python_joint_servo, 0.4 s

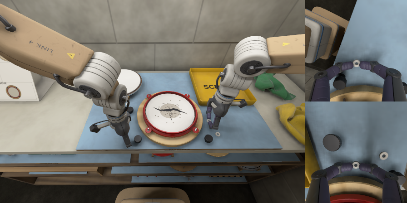R joints 108 28 -118 100 -67 10 -13, 407 -239 13, 0 1 -100, -99 11 0, 12, tips 0 -15 130, 0 13 131. L joints 117 2 -126 111 -50 12 42, 334 105 13, 0 0 -100, 89 45 0, 12, tips 0 15 130, 0 -13 131. Torso joints 419. Base. Head 0 49. Camera 108 -1 485, 66 0 -75, 0 -100 0
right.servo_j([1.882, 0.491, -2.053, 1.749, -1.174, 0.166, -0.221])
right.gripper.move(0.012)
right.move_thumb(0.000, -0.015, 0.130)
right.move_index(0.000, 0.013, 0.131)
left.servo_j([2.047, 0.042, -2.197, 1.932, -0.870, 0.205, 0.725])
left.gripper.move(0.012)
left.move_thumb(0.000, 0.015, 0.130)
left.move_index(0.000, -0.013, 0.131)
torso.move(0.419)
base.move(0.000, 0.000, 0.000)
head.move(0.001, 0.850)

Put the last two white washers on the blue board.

right.servo_j([1.899, 0.490, -2.038, 1.753, -1.200, 0.183, -0.178])
right.gripper.move(0.014)
right.move_thumb(0.000, -0.017, 0.130)
right.move_index(0.000, 0.015, 0.131)
left.servo_j([2.070, 0.053, -2.173, 1.940, -0.889, 0.231, 0.767])
left.gripper.move(0.014)
left.move_thumb(0.000, 0.017, 0.130)
left.move_index(0.000, -0.015, 0.131)
head.move(0.003, 0.851)
